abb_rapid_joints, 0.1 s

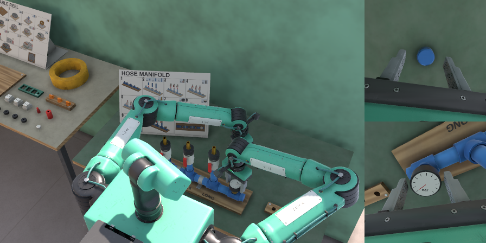R joints 101 33 -105 119 -86 78 100, 472 -97 100, 0 0 -100, 27 96 0, 62. L joints 91 10 -103 72 -92 68 -151, 697 -40 55, 18 -12 -98, -57 -82 -1, 65. Torso joints 546. Base. Camera -440 -440 1443, 59 37 -71, 49 -87 -5
T_ROB_R: MoveAbsJ [101.1,33.4,-105.1,119.1,-86.5,77.8,99.6], vmax, fine, tool0;
T_ROB_R: g_MoveTo 62.0;
T_ROB_L: MoveAbsJ [91.4,9.5,-102.5,72.3,-91.6,67.9,-150.9], vmax, fine, tool0;
T_ROB_L: g_MoveTo 65.1;
Set_torso [546.5];
Set_base [0.0,0.0,0.0];

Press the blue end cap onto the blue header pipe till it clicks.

T_ROB_R: MoveAbsJ [101.3,33.6,-104.8,119.1,-86.1,78.0,73.8], vmax, fine, tool0;
T_ROB_L: MoveAbsJ [91.7,9.6,-102.4,72.4,-91.4,68.1,-150.9], vmax, fine, tool0;
Set_torso [543.3];
Set_base [-0.1,0.0,0.0];
